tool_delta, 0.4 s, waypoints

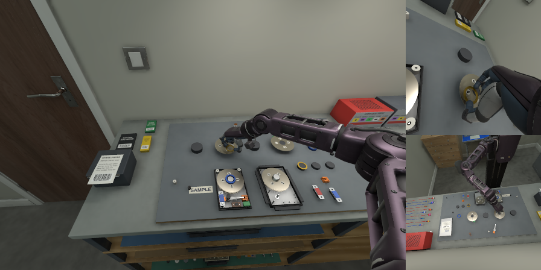R 107 482 444, 0 100 0, -78 0 63, 17, tips 14 18 91, 14 59 92, 5 37 54, -8 34 49, -18 33 45. Base. Camera 1368, 0 68 73, 100 0 0

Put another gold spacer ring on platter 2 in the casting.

R501391500500500468485t500507498i501493497m500501499r500501499l500501498
